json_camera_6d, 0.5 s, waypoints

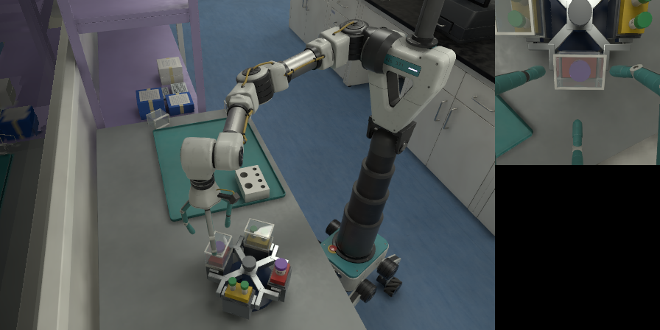R -101 197 1066, 4 76 65, -74 46 -49, 100, tips 0 -57 200, 49 29 200, -49 28 199. Base. Camera 1054, 1 -75 -66
{"arm": {"position": [-0.101, 0.197, 1.066], "rotation": [0.668, 0.461, -0.584, -0.743, 0.457, -0.489], "gripper": 0.100, "thumb": [0.000, -0.057, 0.200], "index": [0.049, 0.029, 0.200], "middle": [-0.049, 0.028, 0.199]}, "base": [0.000, 0.000, 0.000]}

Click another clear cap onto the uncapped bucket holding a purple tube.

{"arm": {"position": [-0.098, 0.200, 1.063], "rotation": [0.668, 0.461, -0.584, -0.743, 0.457, -0.489], "gripper": 0.101, "thumb": [0.000, -0.057, 0.199], "index": [0.049, 0.028, 0.200], "middle": [-0.049, 0.028, 0.199]}, "base": [-0.016, -0.035, 0.000]}
